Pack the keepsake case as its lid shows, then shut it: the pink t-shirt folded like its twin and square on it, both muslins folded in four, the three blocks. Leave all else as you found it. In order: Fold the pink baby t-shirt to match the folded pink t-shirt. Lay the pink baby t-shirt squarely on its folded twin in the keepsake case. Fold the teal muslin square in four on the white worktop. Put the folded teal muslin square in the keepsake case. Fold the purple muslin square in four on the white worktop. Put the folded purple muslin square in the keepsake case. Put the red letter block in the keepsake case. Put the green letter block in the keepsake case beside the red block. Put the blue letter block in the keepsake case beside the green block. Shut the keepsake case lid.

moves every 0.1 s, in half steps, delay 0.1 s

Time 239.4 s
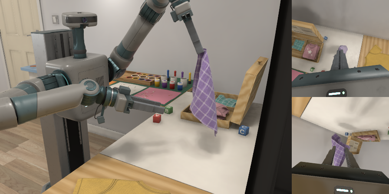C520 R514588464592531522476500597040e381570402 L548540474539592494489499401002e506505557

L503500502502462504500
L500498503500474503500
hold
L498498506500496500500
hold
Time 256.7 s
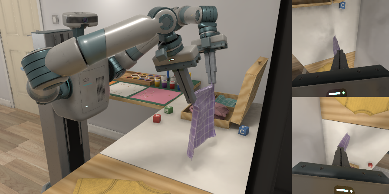C520 R536571438538592513420525554002e431539419 L563571483506591460585474454002e537516593

R497498500
hold
hold
hold
hold
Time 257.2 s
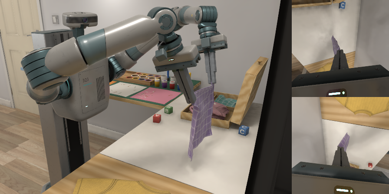C520 R536571438538592513420526554002e431539418 L563571483506591460585474454002e537516593

hold
hold
hold
hold
hold
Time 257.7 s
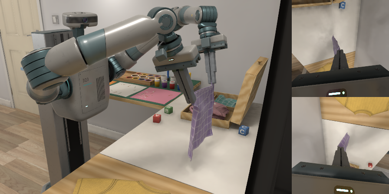C520 R536571438538592513420525554002e431539418 L563571483506591460585474454002e537516593

hold
hold
hold
hold
R497514500500500497500 L499516504501500496500
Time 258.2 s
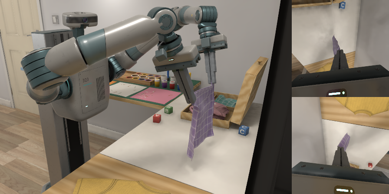C520 R536571438538592513420525554002e431539418 L563571483506591460585474454002e537516593

R496532502496502495500 L498532503499500494500
R495544504496502492500 L498544503498498493500
R492546504496502492500 L494544505498498493500
R484542508498502493500 L486542512498498493500
R475540514496502495500e469516482 L477538518498498493500
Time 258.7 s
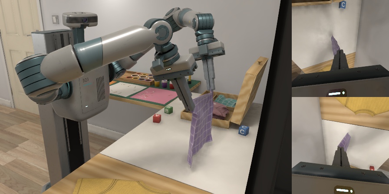C520 R535580438542590510421530554002e427544415 L562579484510590458584470455002e538516596

R463534522496502495500 L466536525498498493500
R454532528496500495500 L457532530498500493500
R453530530 L454532531
R454532528 L457532530
R455532526 L458534529501502498500
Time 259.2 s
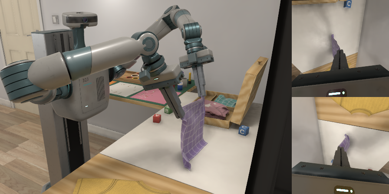C520 R526588444545589508422534553002e418546411 L554587489513589456583466456002e536513603

R455532526 L458534529
R454532528 L457532530501502498500
R454532528 L454530531501502498500
R453532530e470510490 L454532531
R451534528e469508492 L456534532503504500500
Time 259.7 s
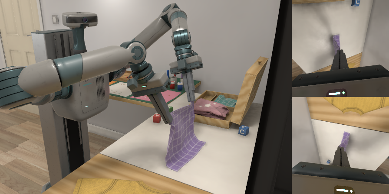C520 R517595449545589508422534553002e411549408 L544594494513589456582465454002e535511607

R451534528502500501500 L456536532
R453534530504500505500 L454536531504504501500
R453536530 L454538531506504502500
R450538530504500508500 L454540531508506503500e496496495
R450540530505500506500 L453540532506506505500
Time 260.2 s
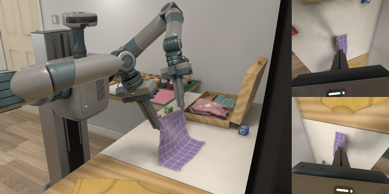C520 R507603455542590509421531553002e406552407 L535602500510590457581467451002e533510608

R449540532505500506500 L453540532505506504500
R449540532505500506500 L453540532505504504500
R450540530504498508500 L453542532506504505500
R453538530504498508500 L453540532506506505500
R453540530504498508500 L454542531506506505500
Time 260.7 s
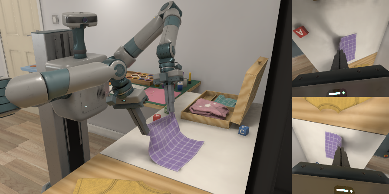C520 R497612461538592513420525554002e402556405 L524611506506591460580472447002e533509608

R452540531504500508500e486512495 L456542532506506505500
R450540530506500509500e486514495 L454542531506506505500
R450540530506498509500e486514495 L454542531508508506500
R454540528506498509500e489516494 L457540530506508505500e495496476
R467528520 L470528523e490492480
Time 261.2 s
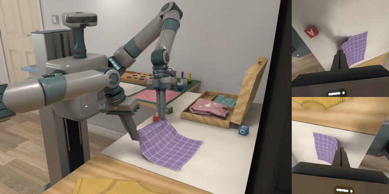C520 R487621467532593516418519553002e399559404 L515620512500593463578477441002e533510605

Le491492486
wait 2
R498498503
L500500503
hold
R506490499502500504500 L510492497503500502500
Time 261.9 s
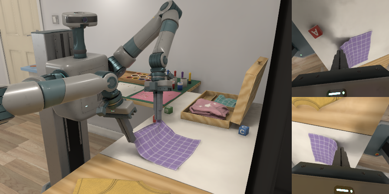C520 R485623468531594517417517553002e399559404 L513622514499593464577478440002e532508604

R517478490507500510500 L526480489508502509500
R533466482511498516500 L540470480511502516500
R542464477511496518500 L547468478513504520500
R548468473513496520500 L550472473514502521500
R551472468512496521500 L556474469515498524500
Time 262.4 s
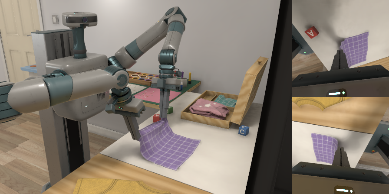C520 R492617464520595524415505553002e406557405 L521617509488595471578491438002e541518606

R556478465513496522500 L558478466516494525500
R559484464513496522500e583496519 L561484466515494526500
R558490466513496522500e580500520 L558492469516494525500
R553498470511496518500e573504520 L553500472514494521500
R546508472508498516500 L548508473512494517500
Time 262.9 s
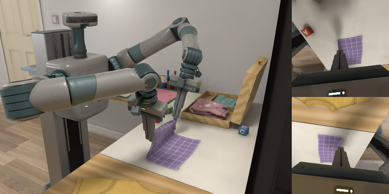C520 R505615457503594535414485549002e422557408 L533615501471594481580513441002e547530597

R542516474508498513500 L544516475512496514500
R538522476508498513500 L540522477512496514500
R537526478508498513500 L537526480512496514500
R533528480508498513500 L534528481510496513500
R530526483506498512500 L530528483507498510500
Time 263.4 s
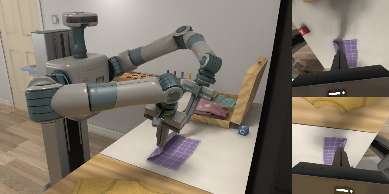C520 R514620451492591541416472546002e434561412 L542619496460591488579527446002e550540586

R526526485506498509500 L528528486507500508500
R522528487504498508500 L524528488505500506500
R521530488504498508500 L523530490505502506500
R518530489504498508500 L520532490505502506500
R517530490 L518532493505502506500
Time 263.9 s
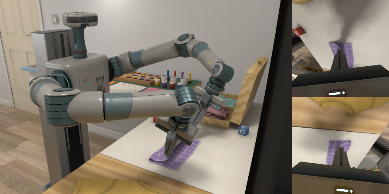C520 R519626448486588544417465544002e444566416 L548626493455589492577535446002e551549578

R514530491504500505500 L515530494505502506500
R510528493502500504500 L511528496504500505500
R508528496504500505500 L510528497504500505500
R505522496 L507524498
R504512498500500503500
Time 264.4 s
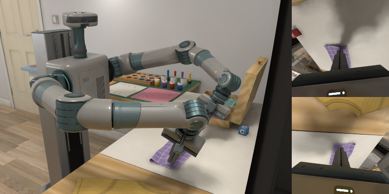C520 R522633446482587547419461543002e448571418 L550633491450587494575539447002e551556572

R500504500
hold
hold
hold
R495498496 L498500499
R495498494 L496500495
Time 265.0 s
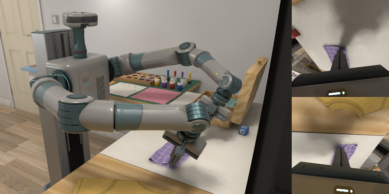C520 R522634446482587546419460543002e449571418 L551633491450587494575539447002e551557572

R496498492 L498500493
R500498493500498500522 L502498494500500500522
R506498495 L506498495
R511496496 L511496496
R516492492497500500500 L516492492502502497500
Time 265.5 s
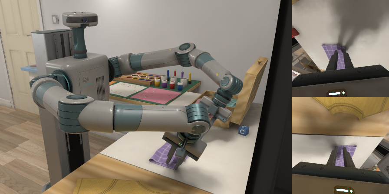C520 R523634444482587546418460542024e450572419 L551633489450587494575540447024e551558570

R520486487496500499500 L523488490502502494500
R524480485492500497500 L524482491502500491500
R521476486491498496500 L523476492500500490500
R510472490489492492500 L516468502496506485500
R500468497486484485503e491468498 L508460509493512480503
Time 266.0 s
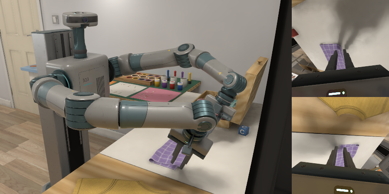C520 R527631441483589543418463543024e454569422 L556630487455589496576537447024e549556566

R492462501486478479500e476462489 L501452518489518474500
R488460503484474478500 L498446526488518473500
R485458504486474479500 L496442532488520473500
R484462505486474479503 L496442535489518474503
R482466507487474478500 L497444538489520474500
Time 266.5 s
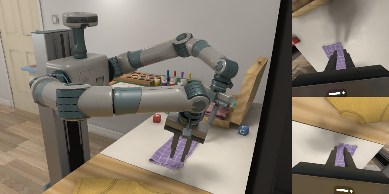C520 R525623441490595530407480531030e446561418 L557620491471596493574517435030e548541577

R484472508487472478500 L497448540489520474500
R484478508489470482500 L499454544492526477500e489450552
R487482510490466487503 L500460547496530482503
R488486509490464490500 L500464553499536484500
R489488512492462491500 L501466558502538484500
